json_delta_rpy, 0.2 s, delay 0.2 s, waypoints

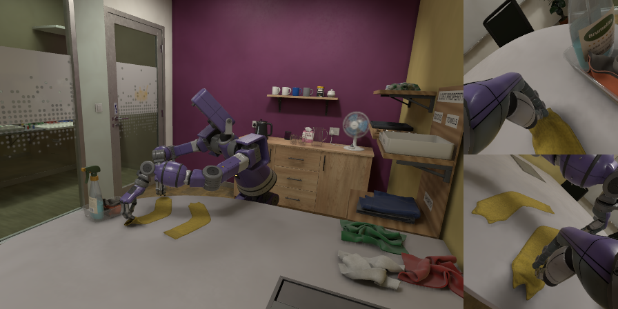R 481 -87 44, 3 7 -100, 38 92 8, 0, tips 14 43 122, 23 53 127, 3 51 125, -12 53 122. L 721 98 47, -5 -2 -100, -97 -22 5, 0, tips 13 -52 119, 21 -48 123, 5 -58 126, -12 -49 122. Base. Camera 1090 1298 617, -60 -77 -22, -79 61 4

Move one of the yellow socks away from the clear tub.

{"right": {"position": {"x": 1.1, "y": 6.1, "z": -1.0}, "rotation": {"roll": -0.6, "pitch": 0.5, "yaw": 0.0}, "grip": 0.20, "thumb": {"thumb_x": -0.7, "thumb_y": -15.9, "thumb_z": 1.6}, "index": {"index_x": -0.4, "index_y": 12.7, "index_z": -0.3}, "middle": {"middle_x": 0.4, "middle_y": 13.5, "middle_z": 0.7}, "ring": {"ring_x": 0.0, "ring_y": 11.7, "ring_z": 0.0}}, "left": {"position": {"x": 0.0, "y": 0.1, "z": 0.0}, "thumb": {"thumb_x": 7.0, "thumb_y": -22.9, "thumb_z": -14.2}, "index": {"index_x": -1.4, "index_y": 15.4, "index_z": -8.8}, "middle": {"middle_x": -0.1, "middle_y": 14.8, "middle_z": -7.6}, "ring": {"ring_x": 0.0, "ring_y": -0.3, "ring_z": 0.0}}, "base": {"forward": 0.0, "left": -0.1, "turn_left": 0.0}}
